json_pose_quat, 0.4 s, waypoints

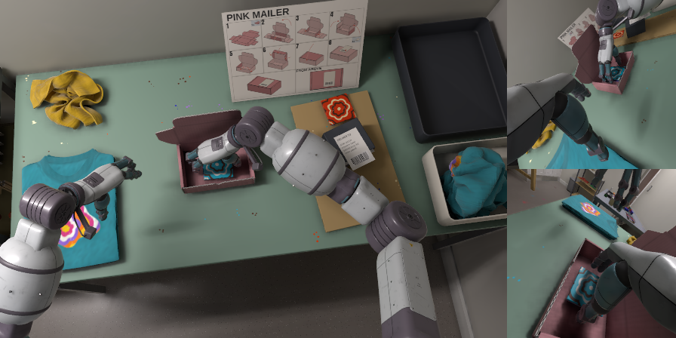R 725 97 818, 0 1 -100, 3 100 1, 106, tips 21 -5 153, 30 121 154, 6 121 154. L 632 358 953, -1 0 -100, -77 63 0, 119, tips 22 14 152, 30 -130 153, 5 -130 155. Base. Camera 297 35 2106, 30 -4 -95, -12 -99 0
{"right": {"position": [0.725, 0.097, 0.818], "rotation": [0.001, 0.016, 1.000, 0.007], "gripper": 0.106, "thumb": [0.021, -0.005, 0.153], "index": [0.030, 0.121, 0.154], "middle": [0.006, 0.121, 0.154]}, "left": {"position": [0.632, 0.358, 0.953], "rotation": [0.003, 0.428, -0.904, -0.001], "gripper": 0.119, "thumb": [0.022, 0.014, 0.152], "index": [0.030, -0.130, 0.153], "middle": [0.005, -0.130, 0.155]}, "base": [0.000, 0.000, 0.000]}

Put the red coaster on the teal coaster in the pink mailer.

{"right": {"position": [0.712, 0.079, 0.898], "rotation": [0.003, 0.020, 1.000, 0.007], "gripper": 0.096, "thumb": [0.021, 0.003, 0.155], "index": [0.030, 0.114, 0.156], "middle": [0.006, 0.118, 0.155]}, "left": {"position": [0.631, 0.358, 0.954], "rotation": [0.003, 0.433, -0.902, -0.002], "index": [0.030, -0.129, 0.154]}, "base": [-0.001, 0.000, 0.000]}
